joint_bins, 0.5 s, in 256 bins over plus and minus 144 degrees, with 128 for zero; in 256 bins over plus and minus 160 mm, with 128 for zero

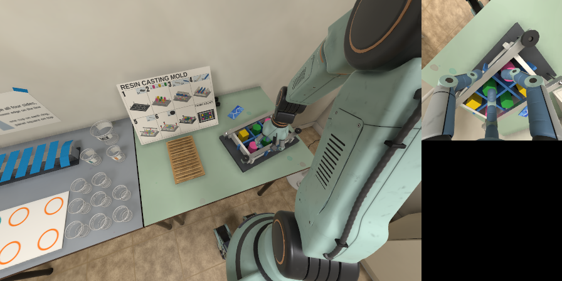R joints 27 14 131 7 29 -56, 304 -162 921, 0 0 -100, 92 39 0, 40, tips 0 -28 147, 24 14 146, -24 14 146. Torso joints 278. Base. Camera 38 187 1515, 51 -18 -84, -33 -94 0

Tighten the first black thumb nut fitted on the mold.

121 125 133 127 126 85 71 128 128 128 128 128 128 128 128 128 128 128 128 128
